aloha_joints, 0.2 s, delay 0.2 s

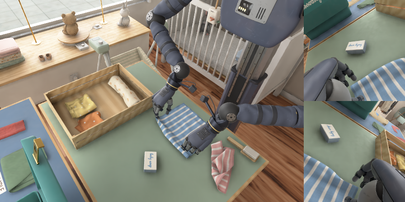R joints 28 37 -82 106 -5 -69 95, 407 -104 853, 1 10 -99, 99 -13 0, 22, tips 15 21 124, 15 72 125, 6 44 74, -10 40 66, -21 39 59. L joints 7 28 -48 102 2 -53 53, 431 87 852, -3 -18 -98, -100 9 1, 22, tips 15 -21 124, 16 -72 125, 6 -44 74, -10 -40 67, -21 -39 60. Torso joints 878. Base. Camera 872 329 1604, -46 -51 -72, -76 65 3
[0.121, 0.490, -0.831, 1.779, 0.043, -0.932, 0.934, 0.22, 0.015, -0.021, 0.124, 0.016, -0.072, 0.125, 0.006, -0.044, 0.074, -0.010, -0.040, 0.067, -0.021, -0.039, 0.060, 0.495, 0.642, -1.438, 1.856, -0.082, -1.197, 1.661, 0.23, 0.015, 0.021, 0.124, 0.015, 0.072, 0.125, 0.006, 0.044, 0.074, -0.010, 0.040, 0.066, -0.021, 0.039, 0.059, 0.878, 0.000, 0.000, 0.000]

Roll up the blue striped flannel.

[0.145, 0.464, -0.834, 1.696, 0.048, -0.884, 0.922, 0.23, 0.015, -0.021, 0.124, 0.015, -0.072, 0.125, 0.006, -0.043, 0.074, -0.010, -0.040, 0.066, -0.021, -0.039, 0.060, 0.493, 0.622, -1.432, 1.785, -0.086, -1.145, 1.661, 0.23, 0.015, 0.021, 0.124, 0.015, 0.072, 0.125, 0.006, 0.044, 0.074, -0.010, 0.041, 0.066, -0.021, 0.039, 0.059, 0.878, 0.000, 0.000, 0.000]
